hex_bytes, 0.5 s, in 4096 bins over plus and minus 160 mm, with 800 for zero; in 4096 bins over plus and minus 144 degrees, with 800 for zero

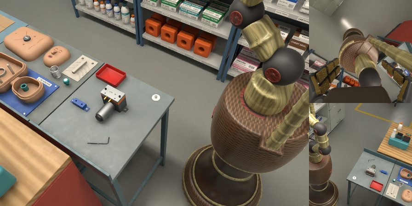R 537 548 443, -21 97 15, -95 -16 -28, 132. Base. Camera 1017, 0 81 58, 100 1 0

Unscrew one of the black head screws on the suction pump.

44AA9970E86F84D933000800800800
